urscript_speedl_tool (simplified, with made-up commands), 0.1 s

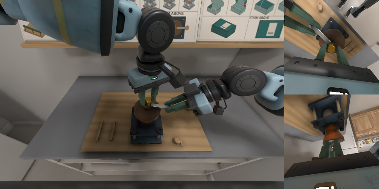R 97 295 226, -77 64 7, -9 0 -100, 17. L 20 262 232, 0 100 0, -89 0 -46, 33. Base. Head 0 46. Camera 1351, 0 72 70, 100 0 0

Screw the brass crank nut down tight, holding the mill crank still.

right: speedl(in_tool([0.000, 0.000, 0.000, 0.00, 0.00, 0.00]), a=5)
right: rq_move(215)
left: speedl(in_tool([0.000, 0.000, -0.004, 0.03, 0.02, -2.20]), a=5)
left: rq_move(179)
set_base([0.000, 0.000, 0.00])
set_head([0.00, 0.00])
